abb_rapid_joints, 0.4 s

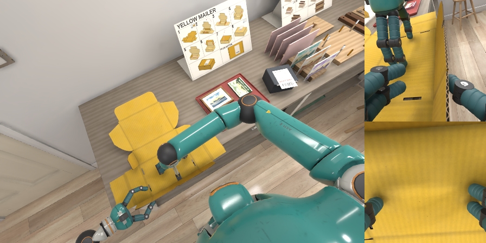R joints 84 18 -81 91 65 -82 3, 404 78 820, 16 2 -99, 1 100 2, 100, tips 0 -59 146, 12 58 147, -12 58 147. L joints -3 40 7 111 106 -75 -7, 325 224 856, 20 -90 -38, -94 -6 -34, 44, tips 0 30 145, 12 -31 146, -12 -31 147. Torso joints 476. Base. Camera 158 70 1609, 45 -15 -88, -48 -87 -11
T_ROB_R: MoveAbsJ [84.4,17.7,-80.5,91.5,65.2,-81.8,3.5], vmax, fine, tool0;
T_ROB_R: g_MoveTo 99.9;
T_ROB_R: Set_thumb [0.0,-59.0,145.6];
T_ROB_R: Set_index [11.5,57.9,147.0];
T_ROB_R: Set_middle [-11.5,58.2,146.8];
T_ROB_L: MoveAbsJ [-3.3,40.1,7.2,110.8,105.6,-74.9,-6.9], vmax, fine, tool0;
T_ROB_L: g_MoveTo 43.6;
T_ROB_L: Set_thumb [0.0,30.1,145.4];
T_ROB_L: Set_index [11.5,-30.8,146.3];
T_ROB_L: Set_middle [-11.5,-30.6,146.6];
Set_torso [476.2];
Set_base [0.0,0.0,0.0];

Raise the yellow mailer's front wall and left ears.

T_ROB_R: MoveAbsJ [84.7,16.2,-81.9,89.5,65.1,-83.1,3.2], vmax, fine, tool0;
T_ROB_R: g_MoveTo 85.3;
T_ROB_R: Set_thumb [0.0,-59.5,145.7];
T_ROB_R: Set_index [11.5,50.1,147.9];
T_ROB_R: Set_middle [-11.5,58.1,146.9];
T_ROB_L: MoveAbsJ [-2.7,44.1,11.0,105.1,107.5,-80.5,-18.6], vmax, fine, tool0;
T_ROB_L: g_MoveTo 45.4;
T_ROB_L: Set_thumb [0.0,32.1,145.4];
T_ROB_L: Set_index [11.5,-30.9,146.2];
T_ROB_L: Set_middle [-11.5,-30.6,147.2];
Set_base [0.0,-0.1,0.0];
